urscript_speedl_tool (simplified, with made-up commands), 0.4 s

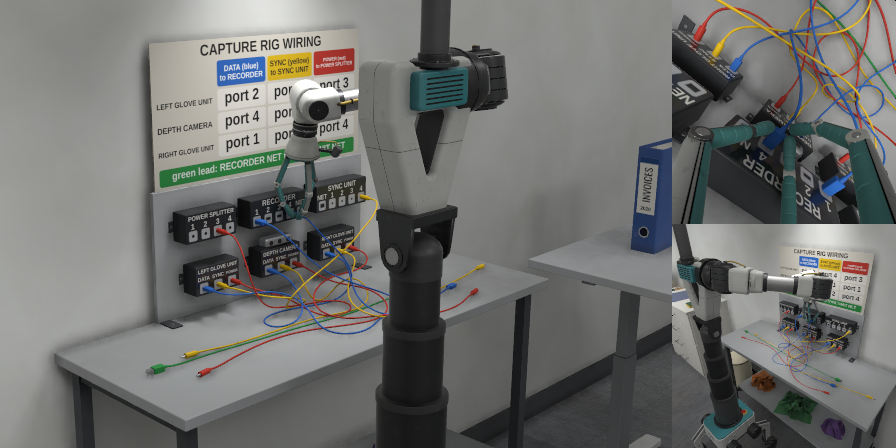R -94 629 2440, -10 99 11, -55 4 -83, 16, tips 0 -19 199, 12 7 198, -2 9 197. Base. Camera 843, 0 26 97, 100 -1 0

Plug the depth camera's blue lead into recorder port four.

speedl(in_tool([0.014, 0.002, -0.030, 0.00, 0.00, 0.00]), a=5)
rq_move(201)
set_thumb([0.000, -0.002, 0.001])
set_index([0.003, 0.000, 0.001])
set_middle([-0.031, 0.003, 0.001])
set_base([0.000, 0.000, 0.000])
